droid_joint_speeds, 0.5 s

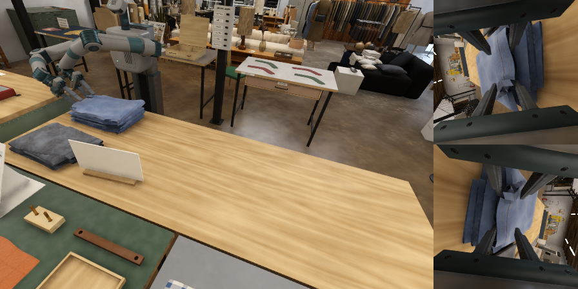R joints 74 38 -82 95 -60 49 38, 616 -3 944, -7 83 -56, 2 56 83, 50. L joints 107 -21 -126 85 -72 107 -92, 512 0 944, 14 82 -56, -2 -57 -82, 50. Torso joints 683. Base. Camera 1515 1188 1617, -77 -21 -61, -32 94 8

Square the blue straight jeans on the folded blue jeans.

[0.07, 0.08, -0.04, 0.00, 0.01, 0.13, -0.01, 0.61, -0.02, -0.07, 0.09, -0.16, 0.01, 0.02, -0.04, 0.61, 0.002, 0.000, 0.000, 0.000]
